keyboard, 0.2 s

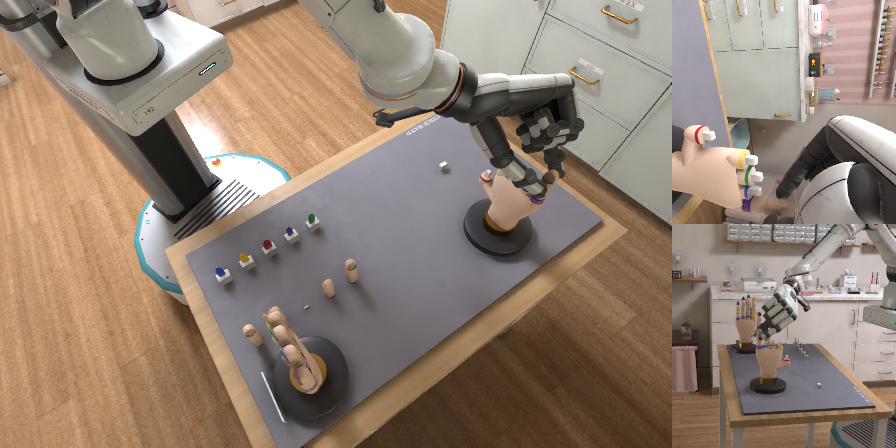R 273 451 344, 53 64 -56, 75 -4 66, 9, tips 22 47 177, 22 90 178, 9 64 89, -15 61 80, -31 59 72. Base. Camera 1373, -7 85 52, 100 8 0

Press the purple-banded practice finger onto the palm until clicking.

> d1 r11 z18 thumb 0 -9 0 index 0 8 0 middle 0 -1 8 ring 0 -2 6 little 1 -2 5
